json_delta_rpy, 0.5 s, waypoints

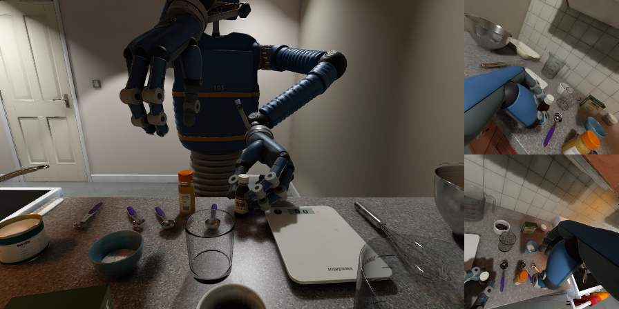R 842 -186 1140, 0 0 -100, 78 -62 0, 75, tips 27 24 198, 41 125 199, 11 125 199, -18 65 107. L 863 -31 962, 56 -66 -50, -76 -65 0, 26, tips 27 -47 198, 42 -99 199, 11 -99 199, -18 -65 102. Camera 1339 -153 1214, -94 17 -30, 18 98 1

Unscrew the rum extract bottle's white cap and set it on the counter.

{"right": {"position": {"x": 3.8, "y": 19.8, "z": -6.9}, "rotation": {"roll": -0.6, "pitch": -0.7, "yaw": -2.1}, "grip": 0.33, "thumb": {"thumb_x": 0.0, "thumb_y": 13.4, "thumb_z": 0.1}, "index": {"index_x": 0.0, "index_y": -12.7, "index_z": 0.0}, "middle": {"middle_x": 0.0, "middle_y": -13.9, "middle_z": 0.0}, "ring": {"ring_x": 0.0, "ring_y": 0.4, "ring_z": -0.4}}, "left": {"position": {"x": -0.4, "y": 0.0, "z": 11.3}, "rotation": {"roll": 0.0, "pitch": 0.0, "yaw": 0.8}, "grip": 0.07, "thumb": {"thumb_x": 2.8, "thumb_y": -32.5, "thumb_z": -10.5}, "index": {"index_x": -2.8, "index_y": 17.1, "index_z": -5.9}, "middle": {"middle_x": -0.7, "middle_y": 16.9, "middle_z": -7.0}, "ring": {"ring_x": 0.0, "ring_y": -1.1, "ring_z": -7.1}}}
